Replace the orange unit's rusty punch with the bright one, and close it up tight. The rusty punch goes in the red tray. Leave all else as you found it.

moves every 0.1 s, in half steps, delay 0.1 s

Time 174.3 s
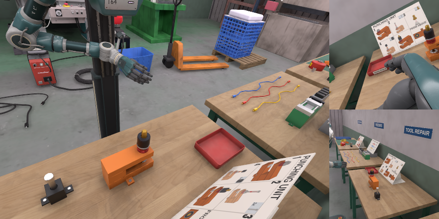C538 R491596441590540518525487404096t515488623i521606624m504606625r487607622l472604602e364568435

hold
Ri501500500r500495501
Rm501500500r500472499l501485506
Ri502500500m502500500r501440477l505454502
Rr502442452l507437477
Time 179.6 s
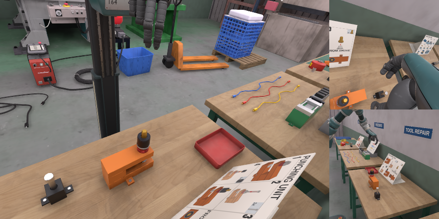C538 R498527349500600500487500401056t515512624i524582625m506583625r490540566l479539560e428441369

R499498504
hold
hold
hold
R501500506
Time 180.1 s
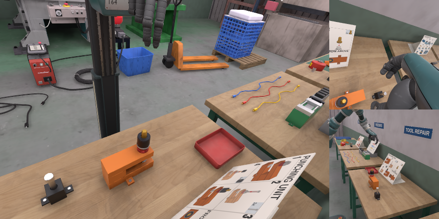C538 R498526349500600500488500401056t515512624i524582625m506583625r490540566l479539560e427442368

hold
R500500507
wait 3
R501500503
R501506503e501508498
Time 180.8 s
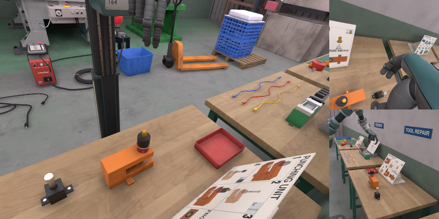C538 R498526349500600500488500401056t515512624i524582625m506583625r490540566l479539560e427442368

R502516504e501518498
R502526504e501530498
R501534503e501538498
R499542504e501544498
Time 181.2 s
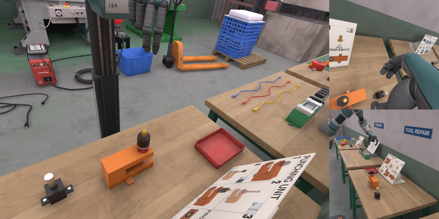C538 R498530349500600500488500401056t515512624i524582625m506583625r490540566l479539560e428445368

R499550504e502548497
R499552504e503550495
R501546503e502546497
R501542503e501544498
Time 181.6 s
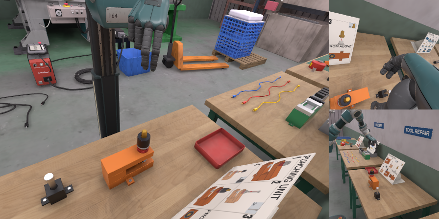C538 R498541349500600500488500401056t515512624i524582625m506583625r490540566l479539560e428454368

R502542504e501544498
R501544506e501546498
R501540503e501546498
R501542503e501544498
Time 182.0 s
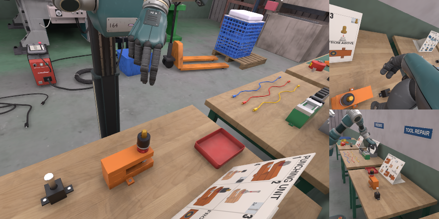C538 R498550349500600500488500401056t515512624i524582625m506583625r490540566l479539560e428463367

R501540503e501544498
R499540504e501544498
R499538504e498544499
R499542504e501544498
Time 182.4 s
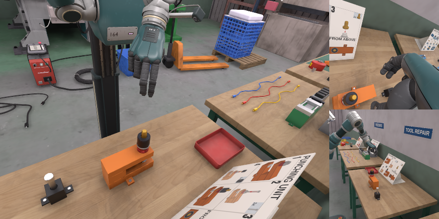C538 R498558349500600500488500401056t515512624i524582625m506583625r490540566l479539560e428471367

R501542503e501544498
R501540503e501544498
R501538503e500544500
R501540503e500544500
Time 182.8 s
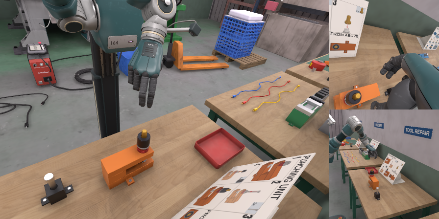C538 R498567349500600500488500401056t515512624i524582625m506583625r490540566l479539560e428480367

R501542503e501546498
R502542504e501546498
R502542504e501546498
R501542503e501544498
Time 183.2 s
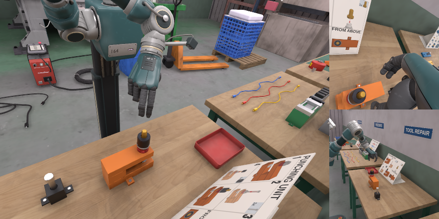C538 R498576349500600500488500401056t515512624i524582625m506583625r490540566l479539560e428489367

R499540504e501544498
R499542504e501544498
R501540503e500544500
R501536503e497544501
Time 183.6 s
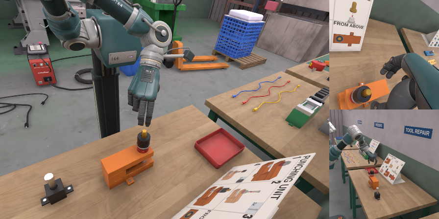C538 R498584349500600500488500401056t515512624i524582625m506583625r490540566l479539560e428497367

R501530503e496542502
R501520503e497530501
R501510503e500514500
Re501504498
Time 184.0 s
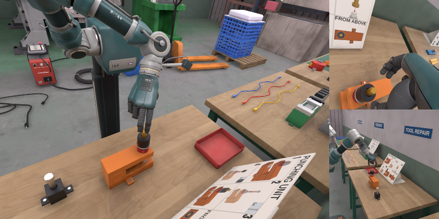C538 R498590349500600500488500401056t515512624i524582625m506583625r490540566l479539560e427505368

hold
hold
R501506503t500501500e501510491
R501514503t500506500i500497500m500497500r500500499l500500499e502518482
R499526504t500501500i500498500m500498500e503530471
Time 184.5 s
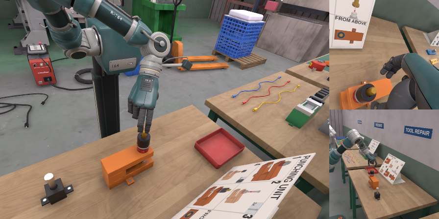C538 R498590349500600500488500401055t515512624i524582625m506583625r490540566l479539560e427506368

R499538504i500499500e506542463
R499552504e510548461
R499558504r500500501e514544469
R499554504e513544470
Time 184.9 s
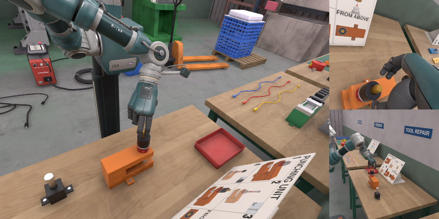C538 R498598349500600500488500401052t515513624i524581625m506581625r490540565l478539559e429513361

R501544503e510544471
R501532503e506534477
R501520503t500503500i500497500m500497500
R499510504t500509500i500492500m500492500
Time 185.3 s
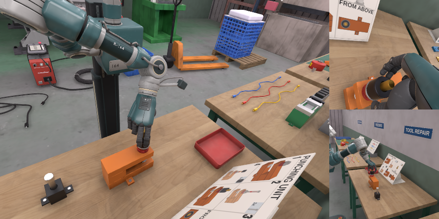C538 R498607349500600500487500401052t515513624i524581625m506581625r490540566l479539559e431521356

R501504503t500512500i500488500m500488500
R501502503t500507500i500492500m500498500
Rt501505499i499498500m500497499r500500499
Rt502521494i498492498m499490496r500500497l500501498
